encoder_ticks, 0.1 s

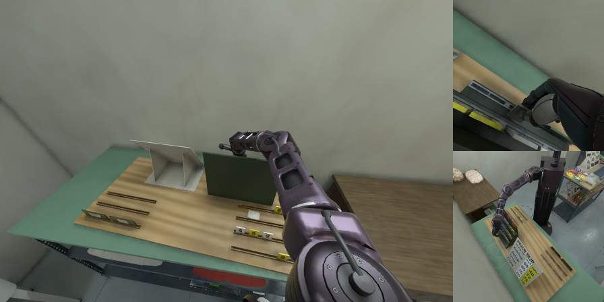R joints 84 46 -124 46 97 -50 61, 562 -441 104, -18 26 -95, 54 -78 -32, 0, tips 13 31 104, 20 43 106, 5 45 105, -8 36 47, -18 35 43. Torso joints 789. Base. Camera 121 -54 682, 63 -46 -63, -59 -81 0
3009,2573,639,2574,3151,1480,2740,0,13,31,104,20,43,106,5,45,105,-8,36,47,-18,35,43,789,0,0,2048

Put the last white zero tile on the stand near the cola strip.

3004,2570,641,2568,3152,1482,2738,0,13,41,101,18,37,103,5,42,103,-8,36,47,-18,34,43,789,0,0,2048
